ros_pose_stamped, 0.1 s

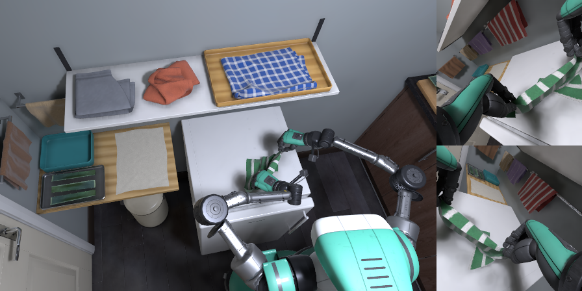R 572 -18 158, 7 20 -98, 59 78 21, 0, tips 15 37 125, 21 51 126, 4 48 126, -13 47 122, -28 49 110. L 437 115 153, 20 8 -98, -77 -60 -21, 0, tips 15 -35 126, 22 -49 125, 5 -49 125, -13 -47 121, -27 -49 109. Base. Camera 19 432 1360, 45 -13 -88, -19 -98 4
right_pose: {position: {x: 0.5717, y: -0.0175, z: 0.1576}, orientation: {x: 0.313, y: 0.944, z: 0.109, w: 0.001}}
right_gripper: {position: 0.0000}
right_thumb: {thumb_x: 0.0149, thumb_y: 0.0370, thumb_z: 0.1249}
right_index: {index_x: 0.0211, index_y: 0.0508, index_z: 0.1257}
right_middle: {middle_x: 0.0042, middle_y: 0.0476, middle_z: 0.1261}
right_ring: {ring_x: -0.0126, ring_y: 0.0469, ring_z: 0.1219}
right_little: {little_x: -0.0280, little_y: 0.0493, little_z: 0.1096}
left_pose: {position: {x: 0.4373, y: 0.1154, z: 0.1531}, orientation: {x: -0.892, y: 0.440, z: -0.073, w: 0.080}}
left_gripper: {position: 0.0000}
left_thumb: {thumb_x: 0.0152, thumb_y: -0.0352, thumb_z: 0.1256}
left_index: {index_x: 0.0220, index_y: -0.0494, index_z: 0.1254}
left_middle: {middle_x: 0.0046, middle_y: -0.0495, middle_z: 0.1254}
left_ring: {ring_x: -0.0129, ring_y: -0.0471, ring_z: 0.1212}
left_little: {little_x: -0.0271, little_y: -0.0487, little_z: 0.1090}
base: {forward: 0.0000, left: 0.0000, turn_left: 0.000}

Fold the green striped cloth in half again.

right_pose: {position: {x: 0.5719, y: -0.0179, z: 0.1627}, orientation: {x: 0.312, y: 0.943, z: 0.113, w: 0.007}}
right_thumb: {thumb_x: 0.0164, thumb_y: 0.0496, thumb_z: 0.1203}
right_index: {index_x: 0.0202, index_y: 0.0438, index_z: 0.1230}
right_middle: {middle_x: 0.0045, middle_y: 0.0434, middle_z: 0.1239}
right_ring: {ring_x: -0.0126, ring_y: 0.0464, ring_z: 0.1218}
right_little: {little_x: -0.0277, little_y: 0.0501, little_z: 0.1096}
left_pose: {position: {x: 0.4372, y: 0.1148, z: 0.1588}, orientation: {x: -0.891, y: 0.440, z: -0.074, w: 0.086}}
left_thumb: {thumb_x: 0.0161, thumb_y: -0.0512, thumb_z: 0.1209}
left_index: {index_x: 0.0207, index_y: -0.0411, index_z: 0.1223}
left_middle: {middle_x: 0.0043, middle_y: -0.0466, middle_z: 0.1241}
left_ring: {ring_x: -0.0129, ring_y: -0.0474, ring_z: 0.1216}
left_little: {little_x: -0.0275, little_y: -0.0494, little_z: 0.1090}
base: {forward: -0.0001, left: -0.0002, turn_left: 0.000}
